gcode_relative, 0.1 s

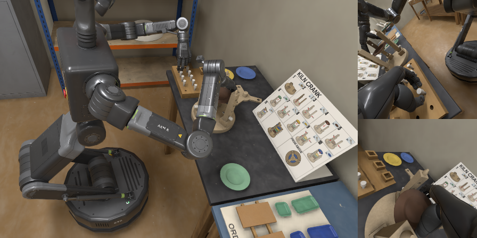R 549 -149 948, 0 3 -100, 98 21 1, 96, tips 16 -19 119, 22 114 119, 4 115 119, -13 112 119, -28 109 99. L 509 198 873, 0 0 -100, 26 97 0, 21, tips 15 -29 124, 23 -65 125, 7 -65 125, -10 -40 66, -22 -39 60. Base. Camera -35 -819 1669, 35 59 -73, 91 -40 11

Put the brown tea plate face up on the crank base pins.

T1 G91 G1 X-0.1 Y-0.3 Z-14.3
T2 G91 G1 X0.0 Y0.0 Z0.0 A0.0 B0.0 C0.0 S21.1
